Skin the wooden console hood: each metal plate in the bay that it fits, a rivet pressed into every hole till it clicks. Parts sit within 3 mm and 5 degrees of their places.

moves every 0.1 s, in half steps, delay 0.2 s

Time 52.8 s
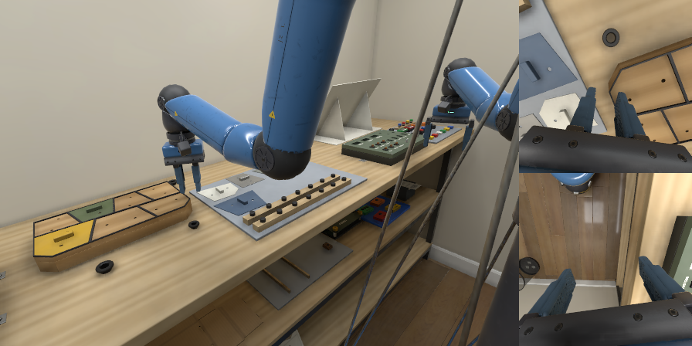C522 R649568454500600500422500562094e635530378 L454571407499600500402499481030e510531353

L595518513501454498500
L564528510501468498500
L536532507501482498500
L516524502
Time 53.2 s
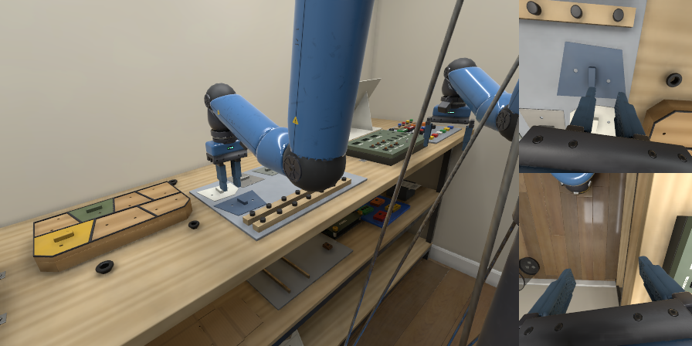C522 R650568454500600500422500562094e635530378 L479572410499600500417499444030e520533345

L506512502
hold
L500500500
hold
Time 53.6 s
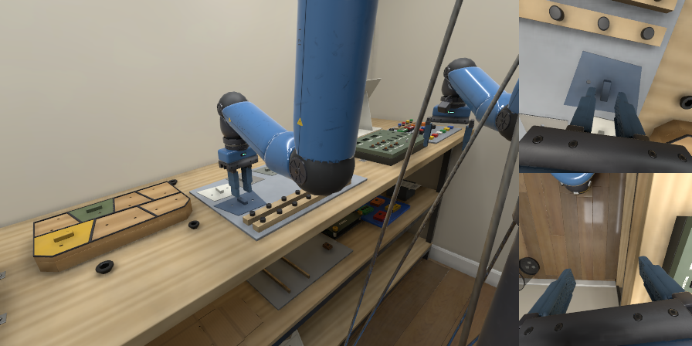C522 R649568454500600500422500562094e635530378 L484577411500600500422500437030e522533342

hold
L500510500
L498522499
L499528497
L501526498500500500470
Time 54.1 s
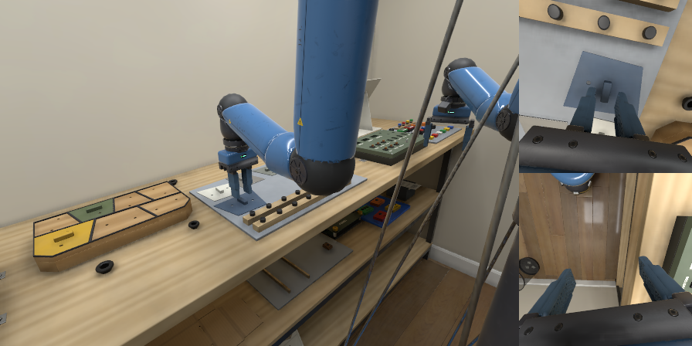C522 R649568454500600500422500562094e635530378 L483579411500600500422500437030e522533342

L500518500
L500508500
hold
hold
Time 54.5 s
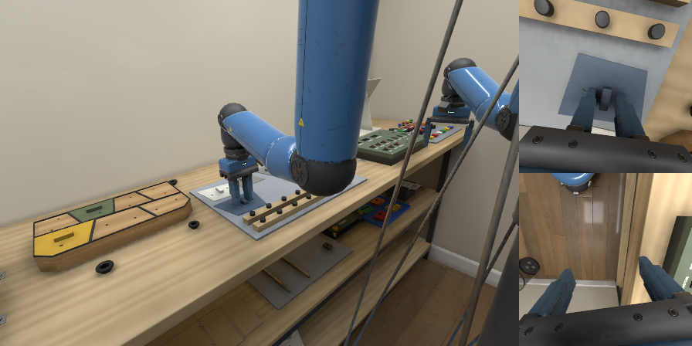C522 R649568454500600500422500562094e635530378 L483584411500600500422500438025e523533342

hold
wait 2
L500492500
L500482500
L498462499500498500500
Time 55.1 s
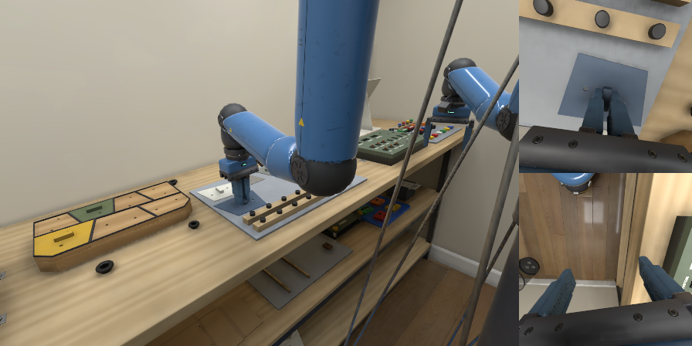C522 R649568454500600500422500562094e635530378 L483584411500600500422500438012e523533342

L496446499500494500500
L487444495500484500500
L476452489500468500500
L459470483498448499500
